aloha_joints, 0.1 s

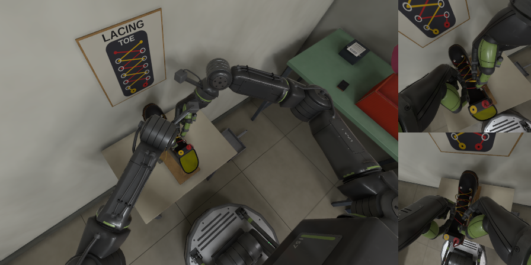R joints 83 27 -73 78 95 -78 71, 527 -16 217, -50 59 -64, 78 0 -62, 6, tips 15 32 124, 15 62 125, 7 44 74, -10 40 66, -21 39 59. L joints 80 23 -69 90 68 -89 68, 518 24 201, -31 -21 -93, -95 1 32, 0, tips 17 -39 106, 20 -51 107, 6 -44 68, -10 -41 61, -22 -40 54. Torso joints 233. Base. Camera 314 154 800, 27 -34 -90, -62 -78 11
[1.400, 0.398, -1.203, 1.574, 1.185, -1.560, 1.183, 0.00, 0.017, -0.039, 0.106, 0.020, -0.051, 0.107, 0.006, -0.044, 0.068, -0.010, -0.041, 0.061, -0.022, -0.040, 0.054, 1.444, 0.470, -1.274, 1.356, 1.666, -1.357, 1.248, 0.06, 0.015, 0.032, 0.124, 0.015, 0.062, 0.125, 0.007, 0.044, 0.074, -0.010, 0.040, 0.066, -0.021, 0.039, 0.059, 0.233, 0.000, 0.000, 0.000]

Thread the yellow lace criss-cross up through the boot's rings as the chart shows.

[1.394, 0.407, -1.199, 1.587, 1.181, -1.551, 1.191, 0.00, 0.017, -0.041, 0.105, 0.020, -0.050, 0.107, 0.006, -0.044, 0.068, -0.010, -0.041, 0.061, -0.021, -0.040, 0.055, 1.447, 0.470, -1.276, 1.361, 1.659, -1.355, 1.250, 0.06, 0.016, 0.032, 0.124, 0.015, 0.062, 0.125, 0.007, 0.044, 0.074, -0.010, 0.040, 0.066, -0.021, 0.039, 0.059, 0.233, 0.000, 0.000, 0.000]
